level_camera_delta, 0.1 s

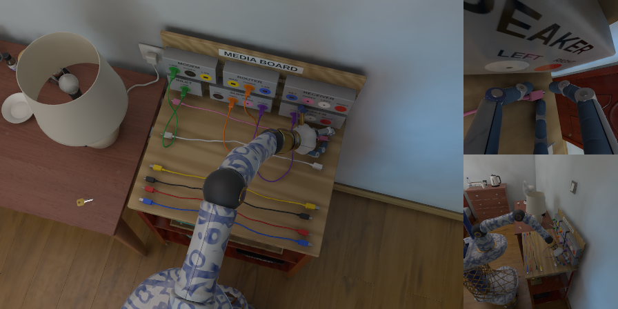R 287 1445 567, 72 63 30, 59 -32 -74, 31, tips 0 -23 147, 21 12 146, -20 12 147. Base. Camera 2248, 0 94 33, 100 0 0

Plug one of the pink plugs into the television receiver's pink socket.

R500501500500500500499t500502500i498499500m501499500 B500500500
